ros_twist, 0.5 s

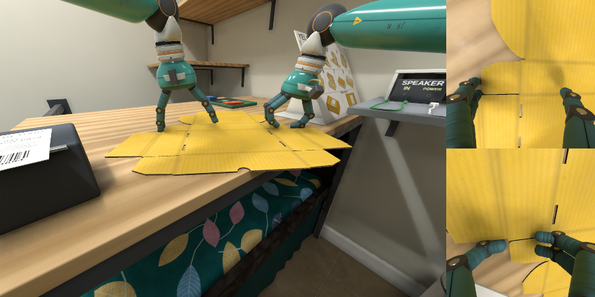R 600 -235 845, 15 16 -97, 1 99 17, 40, tips 0 -29 129, 12 28 130, -12 28 130. L 619 35 865, 11 -12 -99, -4 -99 12, 126, tips 0 75 145, 12 -74 147, -12 -73 147. Base. Head -7 25. Camera 191 -11 978, 90 -11 -42, -12 -99 0

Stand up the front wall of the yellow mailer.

right_twist: {linear: {x: -0.002, y: 0.008, z: 0.000}, angular: {x: 0.00, y: 0.00, z: 0.00}}
right_gripper: {position: 0.043}
right_thumb: {thumb_x: 0.000, thumb_y: 0.000, thumb_z: 0.000}
right_index: {index_x: 0.000, index_y: 0.000, index_z: 0.000}
right_middle: {middle_x: 0.000, middle_y: 0.000, middle_z: 0.000}
left_twist: {linear: {x: -0.002, y: 0.008, z: 0.000}, angular: {x: 0.00, y: 0.01, z: 0.00}}
left_gripper: {position: 0.126}
left_thumb: {thumb_x: 0.000, thumb_y: 0.000, thumb_z: 0.000}
left_index: {index_x: 0.000, index_y: 0.000, index_z: 0.000}
left_middle: {middle_x: 0.000, middle_y: -0.002, middle_z: 0.000}
cmd_vel: {linear: {x: 0.000, y: 0.000}, angular: {z: -0.009}}
head: {pan: 0.00, tilt: 0.00}
